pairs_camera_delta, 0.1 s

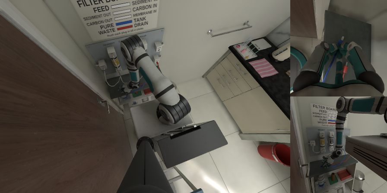R -248 -71 1048, -66 18 72, 37 -76 53, 8, tips 0 -11 146, 11 -3 145, 7 9 146, -6 13 147, -13 -5 145. Base. Camera 1013, 0 -36 -93

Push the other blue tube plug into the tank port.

position x=+30 y=+2 z=-11 rotation rx=-0.6 ry=+0.8 rz=+1.9 grip=-8 thumb thumb_x=+0 thumb_y=+4 thumb_z=-2 index index_x=-6 index_y=+2 index_z=-3 middle middle_x=-4 middle_y=-5 middle_z=-3 ring ring_x=+2 ring_y=-8 ring_z=-4 little little_x=+6 little_y=+3 little_z=-3 | base forward=+0 left=+0 turn_left=+0.0
